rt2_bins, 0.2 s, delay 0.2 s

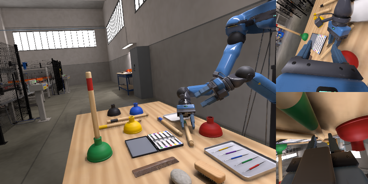R 683 46 34, 34 69 -64, -90 44 0, 42. L 625 77 172, 75 -43 -50, -62 -22 -75, 66. Base. Camera 1130 738 367, -27 -95 -16, -95 29 -9

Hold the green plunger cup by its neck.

0 117 104 158 129 125 119 142 129 128 128 127 129 129 77 128 128 128
